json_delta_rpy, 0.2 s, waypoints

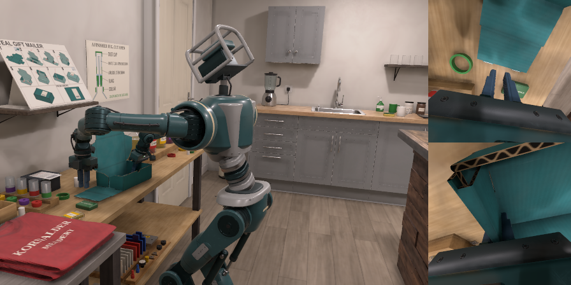R 562 -100 26, 36 2 -93, -5 100 0, 9. L 523 275 69, 0 0 -100, -99 -12 0, 17. Base. Camera -606 1353 574, 43 -88 -20, -89 -45 4

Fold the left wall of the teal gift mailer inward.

{"right": {"position": {"x": 0.4, "y": -9.8, "z": -0.5}, "rotation": {"roll": 0.1, "pitch": 0.0, "yaw": 0.0}, "grip": 0.00}, "left": {"position": {"x": -2.5, "y": -0.3, "z": -30.8}, "rotation": {"roll": -0.1, "pitch": 0.0, "yaw": 0.0}}}
